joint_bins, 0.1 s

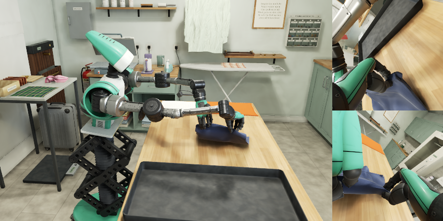R joints 93 19 -45 22 94 -74 -64, 732 -195 268, 14 23 -96, 51 82 27, 4, tips 15 31 125, 21 49 125, 5 51 127, -13 48 122, -28 49 109. L joints 103 -12 -82 43 93 -68 -34, 578 -185 268, 19 17 -97, -11 98 15, 3, tips 13 -34 125, 22 -52 126, 6 -52 126, -14 -50 123, -27 -49 110. Torso joints 220. Base. Camera 511 -1523 879, -9 93 -37, 100 9 0

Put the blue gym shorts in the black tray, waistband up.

129 126 128 124 128 128 127 0 128 128 128 128 128 128 128 128 128 128 128 128 128 128 128 128 129 128 129 128 128 128 0 128 128 128 128 128 128 128 128 128 128 128 128 128 128 128 128 128 108 128
